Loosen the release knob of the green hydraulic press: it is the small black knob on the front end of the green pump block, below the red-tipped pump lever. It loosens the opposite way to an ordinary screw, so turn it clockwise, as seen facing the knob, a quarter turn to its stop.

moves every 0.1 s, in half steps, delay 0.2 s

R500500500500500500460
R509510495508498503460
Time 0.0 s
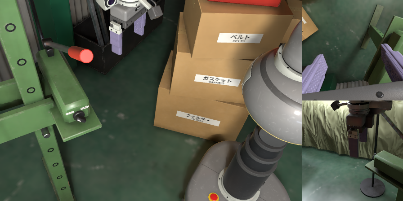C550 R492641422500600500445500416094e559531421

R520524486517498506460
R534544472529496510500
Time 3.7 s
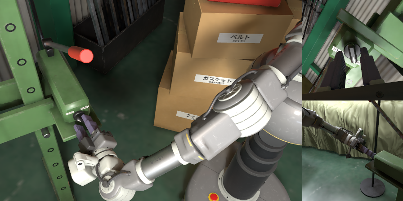C550 R461682383452510587442570459028e554626354

hold
R500498500500500500472
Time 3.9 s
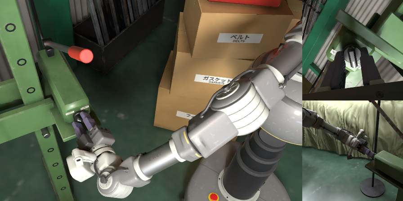C550 R460683386451510587442570459028e553626355

hold
hold
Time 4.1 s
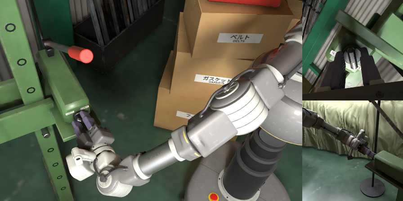C550 R459683386451510587442570459028e553626355

hold
hold
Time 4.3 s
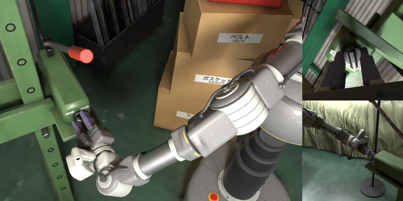C550 R459682386451510587442570459024e553626355

hold
hold
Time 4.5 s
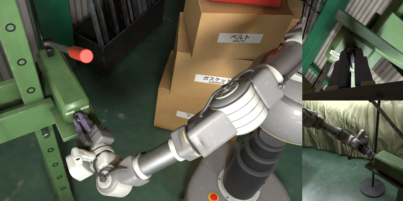C550 R459682386451510587442570459013e553626355

hold
R500500500492500513500
R500500500482502528500
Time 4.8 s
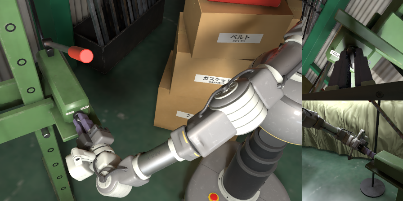C550 R459682386452510587442570460013e553626356

R500500500471504551500
R500500500461506566500
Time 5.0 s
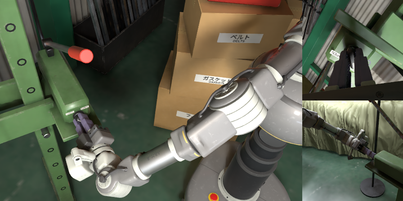C550 R459682386452510587441570459013e553627356

R500500500453508581500
R500500500448510588500
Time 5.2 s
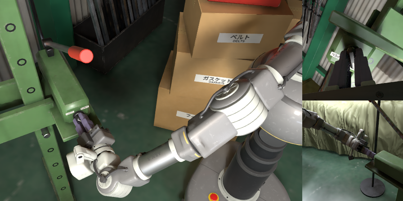C550 R459682386451509587433559456013e553627355

R500500500446510592500
R500500500445510594500
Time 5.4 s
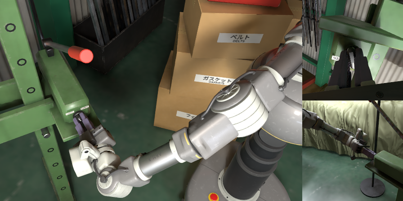C550 R459682386451509587421538452012e554628355

R500500500448510592500
R500500500450510588500
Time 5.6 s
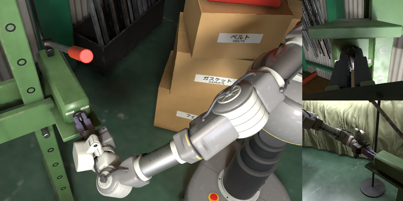C550 R459682386452509587414516451012e554628355

R500500500454512579500
R500500500459512567500
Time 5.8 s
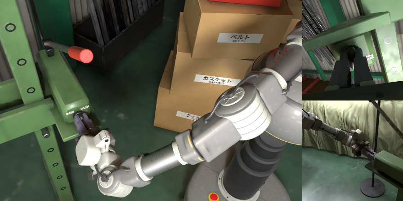C550 R459682386450509586415478453012e555629354

R500500500467510554500
R500500500474508543500e501514504
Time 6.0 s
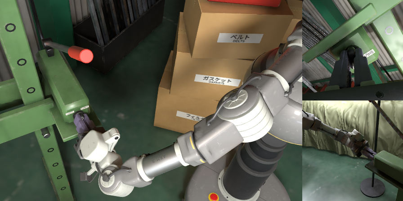C550 R459682386450509586422452459012e557629353

R500498500485508526500
hold
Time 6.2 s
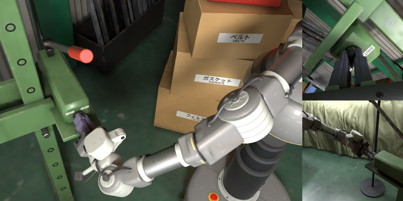C550 R459682386450509586431436467012e557630353

hold
hold
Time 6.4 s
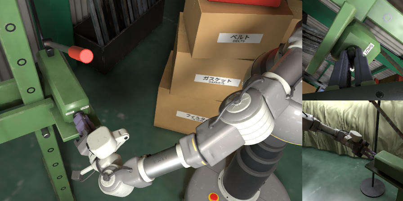C550 R459682386450509586436429470013e558631353

hold
R500498500495504507515
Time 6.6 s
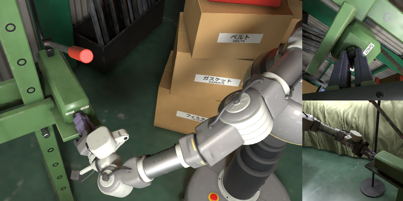C550 R459683386450510586436429471013e557631353

hold
hold
hold
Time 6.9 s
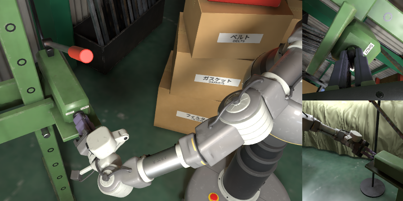C550 R459683386450510586436428471013e557631353

hold
hold
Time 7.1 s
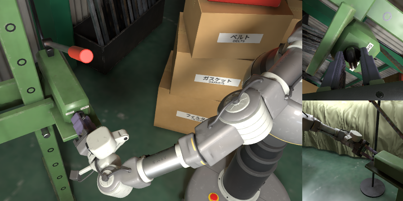C550 R459682386451510586437427472028e557631353

R505500495
R511498481
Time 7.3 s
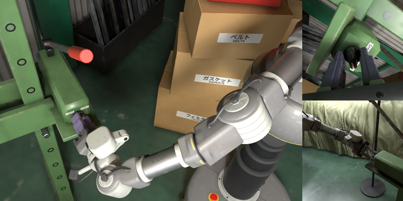C550 R459682386451510587438426474028e557631353

R521496462
R532492444
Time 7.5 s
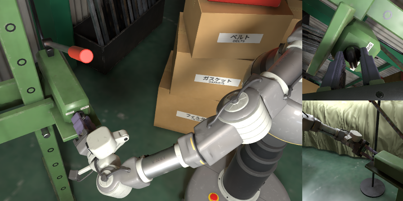C550 R460682386451510587438426474028e557631354

R539490432500500500540
R544490425500500500540
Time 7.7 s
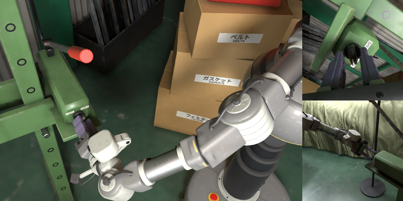C550 R461682382451510587438426474028e558631353

R541490431500500500540
R534492442500500500540
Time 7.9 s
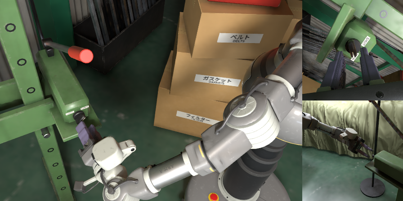C550 R465681377451510587438426474028e560630350

R524496459500500500540
R515498480500500500540
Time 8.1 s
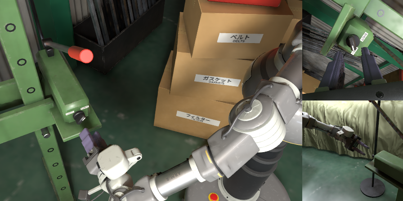C550 R468681371451510587438426474042e562630348

R507500493500500500526
hold
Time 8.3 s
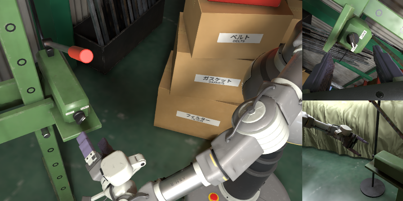C550 R470680367451510587438426474068e564630347

hold
hold
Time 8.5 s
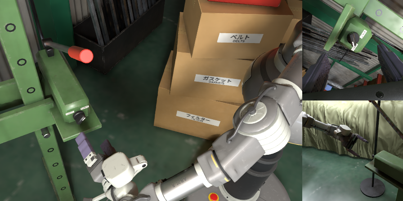C550 R470680367451510587438426474093e564630346

hold
R500498500
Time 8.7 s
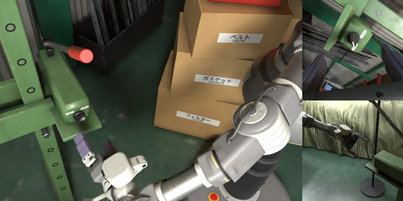C550 R470680367451510587438426474094e564630346

hold
hold
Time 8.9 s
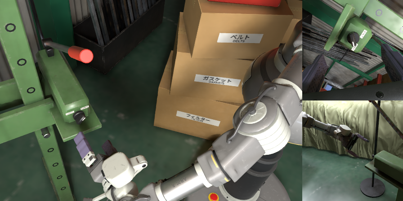C550 R470680367451510587438426474094e564630346

hold
hold
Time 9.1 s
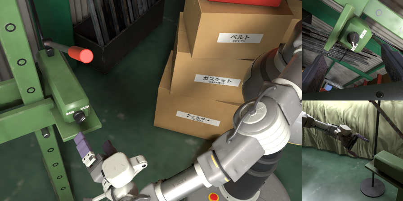C550 R470680367451510587438426474094e564630346

hold
hold
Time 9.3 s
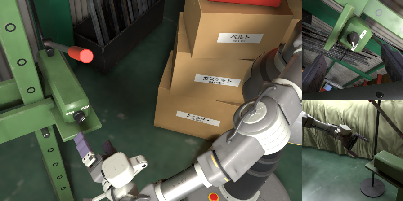C550 R470680367451510587438426474094e564630346

done
